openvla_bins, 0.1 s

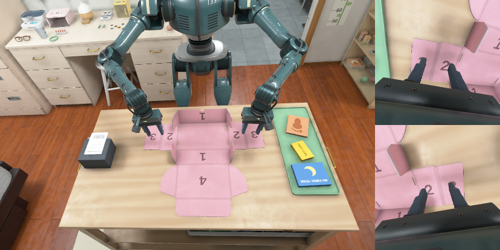R -141 32 1003, 22 62 75, -97 12 19, 50. L 265 24 963, -4 63 78, -100 -5 -1, 51. Base. Camera 867, -9 -63 -77

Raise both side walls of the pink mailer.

117 129 143 128 125 131 115 142 127 141 127 130 124 117 128 128 128
